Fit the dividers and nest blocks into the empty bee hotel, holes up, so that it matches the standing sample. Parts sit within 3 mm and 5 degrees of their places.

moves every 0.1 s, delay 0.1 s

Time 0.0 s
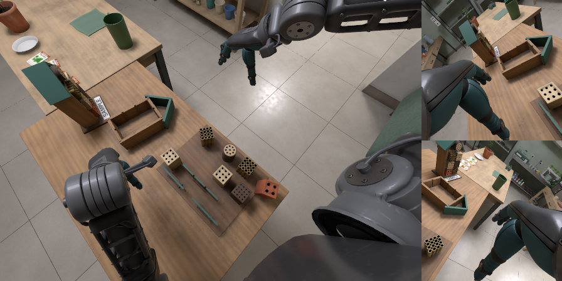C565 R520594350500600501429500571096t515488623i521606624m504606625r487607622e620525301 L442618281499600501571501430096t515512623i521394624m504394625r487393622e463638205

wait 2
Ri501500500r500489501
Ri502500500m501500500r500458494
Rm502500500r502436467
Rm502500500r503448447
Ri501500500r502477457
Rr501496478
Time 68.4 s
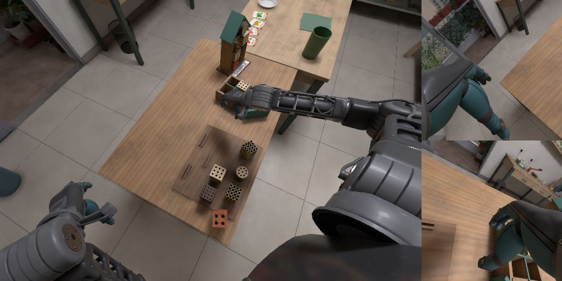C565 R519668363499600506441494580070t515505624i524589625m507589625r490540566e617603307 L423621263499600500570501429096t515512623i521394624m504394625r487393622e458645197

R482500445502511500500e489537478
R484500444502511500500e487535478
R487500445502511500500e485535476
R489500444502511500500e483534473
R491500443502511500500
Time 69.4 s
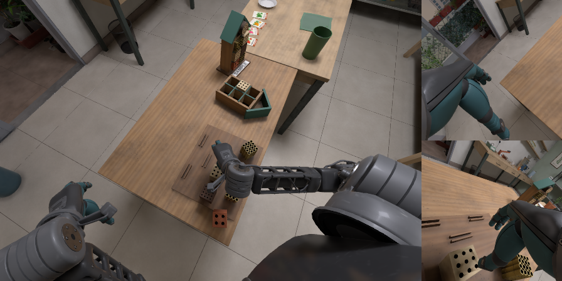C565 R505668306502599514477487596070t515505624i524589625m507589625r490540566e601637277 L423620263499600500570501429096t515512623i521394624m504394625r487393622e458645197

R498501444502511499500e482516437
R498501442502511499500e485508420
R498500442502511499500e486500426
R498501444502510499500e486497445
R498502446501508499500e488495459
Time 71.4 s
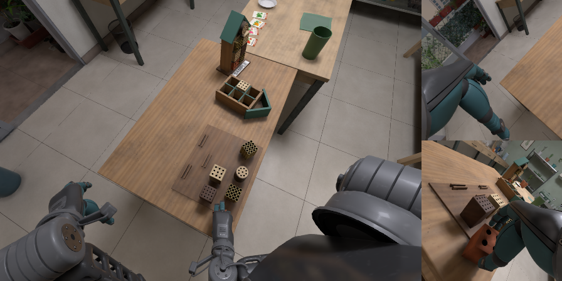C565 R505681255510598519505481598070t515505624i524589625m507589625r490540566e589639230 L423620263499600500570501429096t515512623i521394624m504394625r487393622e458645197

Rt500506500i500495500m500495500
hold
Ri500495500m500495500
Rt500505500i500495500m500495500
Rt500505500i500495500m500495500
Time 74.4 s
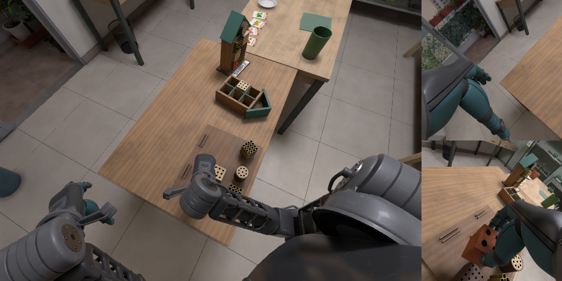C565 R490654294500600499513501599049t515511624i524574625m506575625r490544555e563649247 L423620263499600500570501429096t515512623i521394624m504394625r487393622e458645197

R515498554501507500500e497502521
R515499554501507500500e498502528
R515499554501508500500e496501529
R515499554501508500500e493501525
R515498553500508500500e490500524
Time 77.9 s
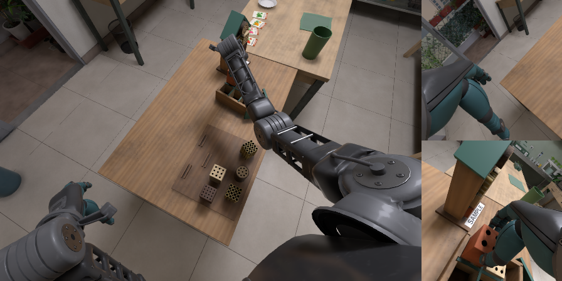C565 R529665421502600500561499579049t515511624i524574625m506575625r490544555e545625316 L423620263499600500570501429096t515512623i521394624m504394625r487393622e458645197

R500503500
R500504500
R500504500
R500504500
hold
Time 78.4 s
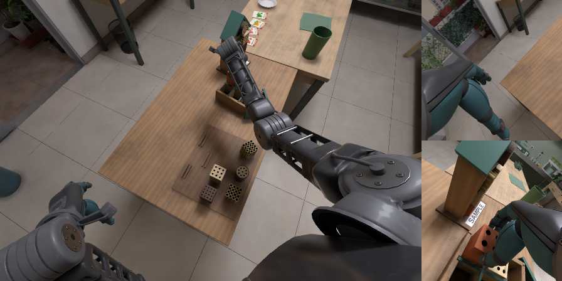C565 R529667421502600500561499579049t515511624i524574625m506575625r490544555e545625316 L423620263499600500570501429096t515512623i521394624m504394625r487393622e458645197

hold
R500499501
hold
R500499501
R501504500500500501500
R501510500
R501517500499500501500
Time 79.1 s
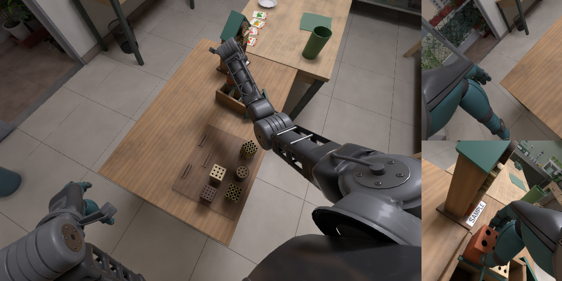C565 R529668421501600500561499579049t515511624i524574625m506575625r490544555e545625316 L423620263499600500570501429096t515512623i521394624m504394625r487393622e458645197

R500519500
R500518501
R500516501
R500513500
R500509500
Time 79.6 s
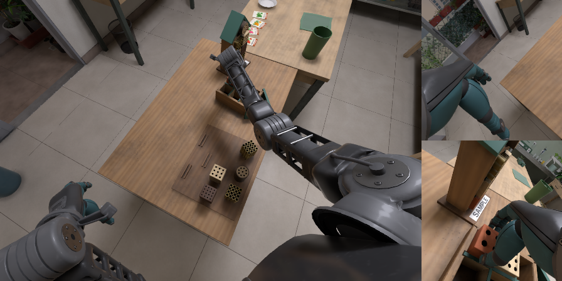C565 R529678421500600499562500579049t515511624i524574625m506575625r490544555e545625316 L423620263499600500570501429096t515512623i521394624m504394625r487393622e458645197

R500506500
R500504501
hold
hold
hold
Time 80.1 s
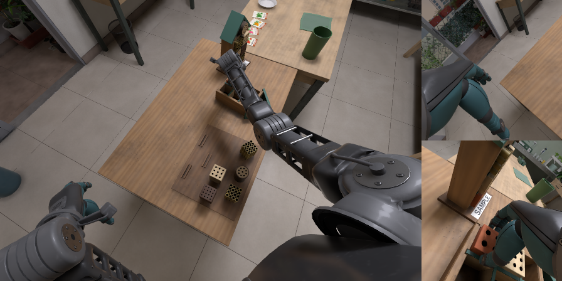C565 R529681421500600499561500579049t515510624i524574625m506574625r490544555e545625316 L423620263499600500570501429096t515512623i521394624m504394625r487393622e458645197

R500502500t500509499i500496499m500496499
R499501500t500499500i500499500m500499500
Rt500498500i500502500m500502500
R499498499t500497500i500505500m500505500
R500488499t501492500i500515500m500515500r500499503
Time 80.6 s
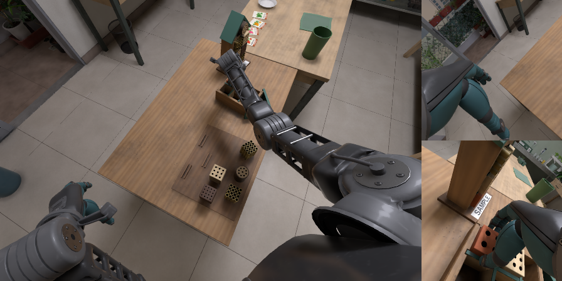C565 R529681421500600499562500579052t514508624i524574625m506574625r490544555e545625316 L423620263499600500570501429096t515512623i521394624m504394625r487393622e458645197

R500477498500499500500t501491500m500514500r500497506
R500471487500494500500t501497500i500509500m500509500r500497507
R500473474500489500500t500502500r500498506
R501484467500484500500t500504500r500499505
R501493470500482500500
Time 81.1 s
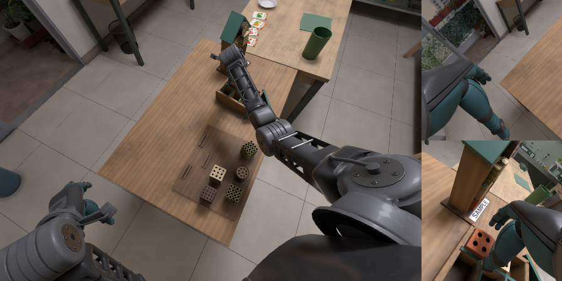C565 R529670416500600500555500583072t515502624i524589625m506589625r490540562e548631310 L423620263499600501570501429096t515512623i521394624m504394625r487393622e458645197

R500498475500481499500r500500502
R499499477500480499500
R500500477500480500500
R500501477500480500500
R501501477500481500500
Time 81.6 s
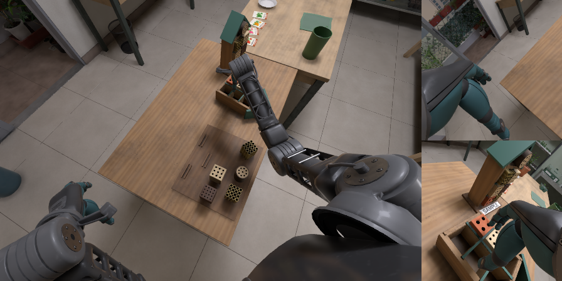C565 R529668403501600500524500597070t515504624i524589625m506589625r490540566e560640298 L423620263499600500570501429096t515512623i521394624m504394625r487393622e458645197

R500500477499481500500
R500500477499481500500
R500500478500480500500
R500500478500480500500
R500500477500481500500e527499489
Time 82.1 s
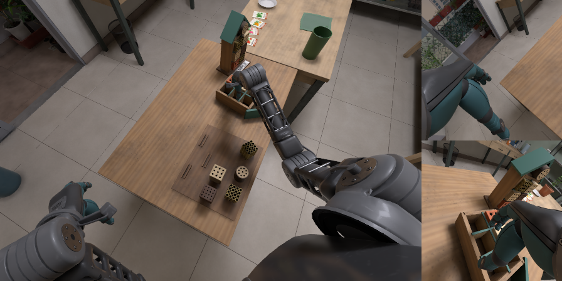C565 R529668391501600500489500599070t515504624i524589625m506589625r490540566e572644289 L423620263499600500570501429096t515512623i521394624m504394625r487393622e458645197

R500501477500481500500e526498489
R500501477500480500500
R500500477499480500500
R500500478499481500500
R501500478500481500500
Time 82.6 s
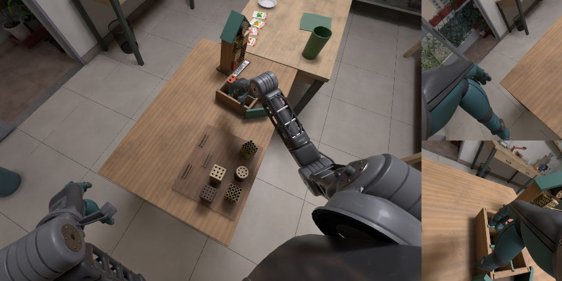C565 R528668379501600500455500589070t515504624i524589625m506589625r490540566e584643283 L423620263499600500570501429096t515512623i521394624m504394625r487393622e458645197

R501501477500481500500
R500500477500480500500
R500500478499480500500
R500500478499481500500
R501501477499481500500
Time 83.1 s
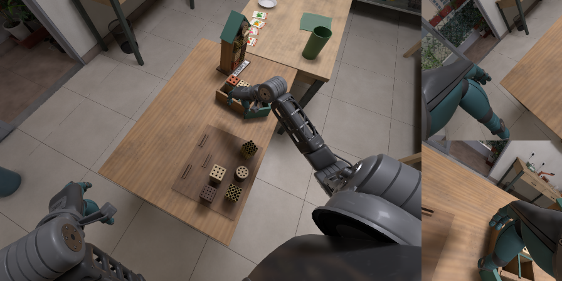C565 R528668368501600501427500568070t515504624i524589625m506589625r490540566e595640280 L423620263499600500570501429096t515512623i521394624m504394625r487393622e458645197

R500501477500481501500
R501500478500481500500
R500500478500481500500
R500500477500480500500e510494498
R500501477499480500500e508495498
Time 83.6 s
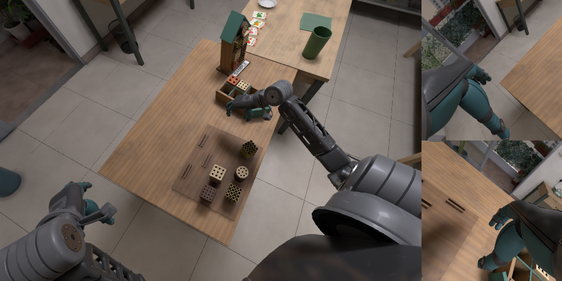C565 R528668356501600501408500540070t515504624i524589625m506589625r490540566e603636278 L423620263499600500570501429096t515512623i521394624m504394625r487393622e458645197

R500501477499480500500
R501501478500481500500
R501500478500481500500
R500500477500481500500
R500500477500480500500
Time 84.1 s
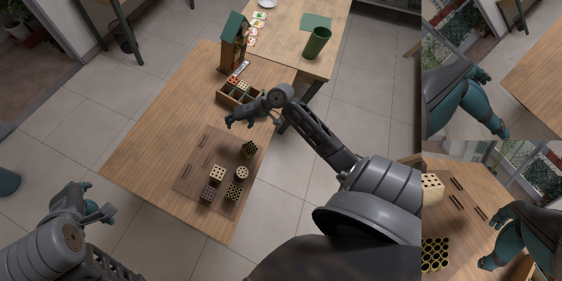C565 R528668345500600501400500506070t515504624i524589625m506589625r490540566e608633277 L423621263499600500570501429096t515512623i521394624m504394625r487393622e458645197

R500500478500480500500
R500500478499481499500
R500501477499481499500
R500501477500481500500
R501500477500480500500
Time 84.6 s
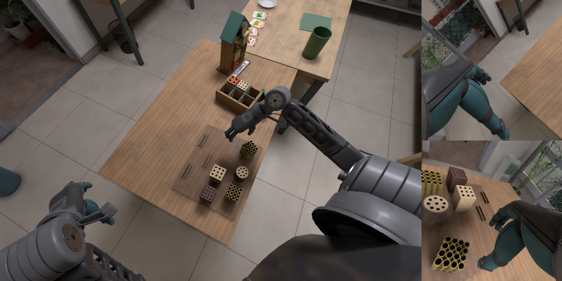C565 R528668333500600500404501471070t515504624i524589625m506589625r490540566e611629280 L423621263499600500570501429096t515512623i521394624m504394625r487393622e458645197

R501500477500480500500
R500500478500481500500
R500500477499481500500
R500500478499481500500
R501500478500480500500
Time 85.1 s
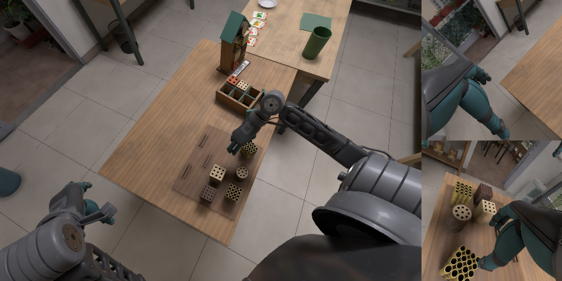C565 R528668321500600501420500440070t515504624i524589625m506589625r490540566e613626282 L423621263499600500570501429096t515512623i521394624m504394625r487393622e458645197

R500500477500480500500e499498507
R500500474500481500500
R500501469500482500500
R501502466500483499500
R501507471499488499500
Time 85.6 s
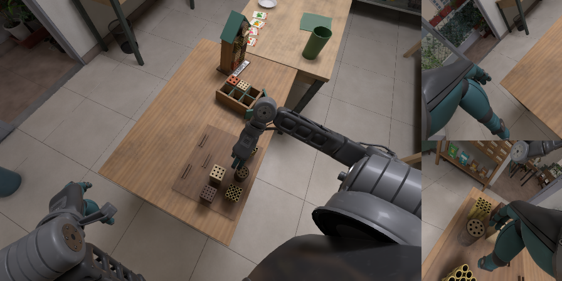C565 R528668308500600501446500416070t515504624i524589625m506589625r490540566e614624285 L423620263499600500570501429096t515512623i521394624m504394625r487393622e458645197

R500511481
R500509491500499501500
R500504497
R500500500500500500500
hold
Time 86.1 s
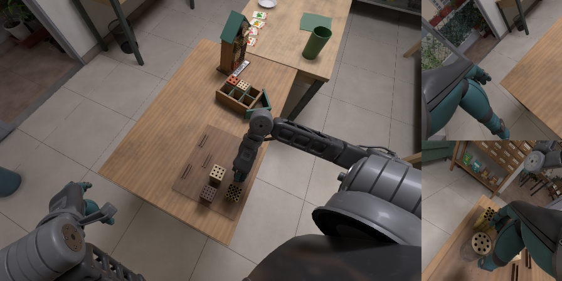C565 R528672299500600501455500411070t515504624i524589625m506589625r490540566e615624284 L423620263499600500570501429096t515512623i521394624m504394625r487393622e458645197

R500501500
R502508498
R504516496
R503520497
R501519498
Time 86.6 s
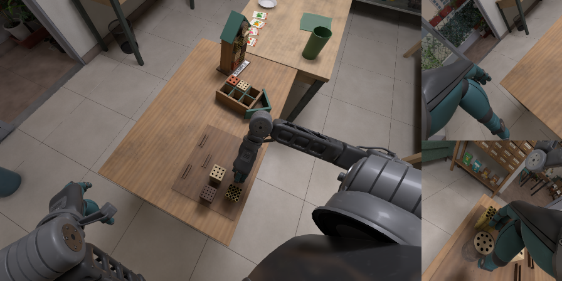C565 R529675298500600500455500411070t515504624i524589625m506589625r490540566e615624283 L423621263499600500570501429096t515512623i521394624m504394625r487393622e458645197

R500511500
R499504500
hold
hold
Rt500505500i500495500m500495500
hold
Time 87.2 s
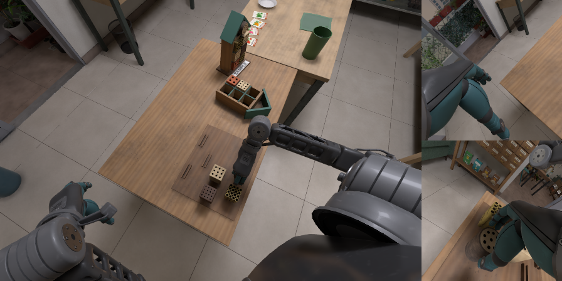C565 R529680298500600500455500411070t515504624i524589625m506589625r490540566e615625282 L423620263499600500570501429096t515512623i521394624m504394625r487393622e458645197

Rt500505500m500495500
Rt500505500i500495500m500495500
Rt500505500i500495500m500495500
Ri500495500m500495500
Rt500504500i500495500m500495500
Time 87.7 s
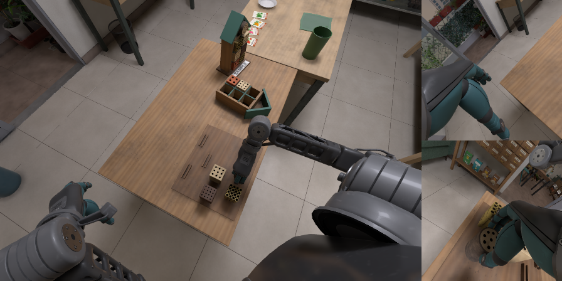C565 R529680298500600500455500411055t515511624i524581626m506581625r490540566e615625282 L423620263499600500570501429096t515512623i521394624m504394625r487393622e458645197

Rt500504500i500495500m500495500
Rt499500500i500499500m500499500
Rt500506499i500498499m500498499
Rt501512499i499496499m500496499r500500497
Rt501516498i499494499m500494498
